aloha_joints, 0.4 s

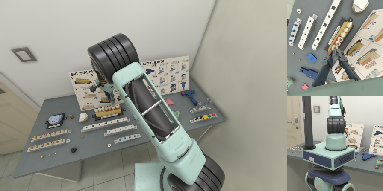R joints -44 48 -13 80 12 53 59, 504 342 138, 0 0 -100, 51 86 0, 17. Torso joints 407. Base. Camera -1 133 742, 67 -2 -74, -3 -100 0
[-0.768, 0.830, -0.225, 1.403, 0.207, 0.934, 1.022, 0.12, 0.407, 0.000, 0.000, 0.000]

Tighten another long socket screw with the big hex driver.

[-0.636, 0.823, -0.016, 1.394, 0.016, 0.930, 0.270, 0.00, 0.407, 0.000, 0.000, 0.000]
